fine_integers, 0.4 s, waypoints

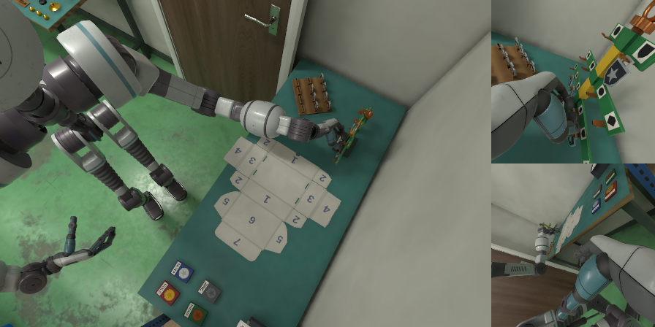R 236 -210 84, -56 83 -3, 81 53 -26, 119, tips 21 -14 152, 30 130 154, 6 130 155. L 642 777 73, 76 22 -61, 43 -88 21, 0, tips 24 -44 133, 27 -73 135, 9 -56 78. Base. Camera 739 139 1183, -26 22 -94, 67 75 0
23577,-20990,8448,-9484,-13213,-5564,11900,2135,-1362,15190,2991,12962,15359,579,13029,15450,64182,77658,7276,-27039,-7689,-13837,20,2421,-4372,13348,2709,-7296,13543,893,-5569,7835,0,0,0

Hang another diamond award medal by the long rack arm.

23598,-20990,8453,-9485,-13210,-5564,11900,2125,-1353,15192,2996,12954,15362,572,13023,15453,64386,77739,7115,-27070,-7708,-13820,141,2412,-4270,13347,2694,-7395,13541,894,-5571,7825,5,6,-2
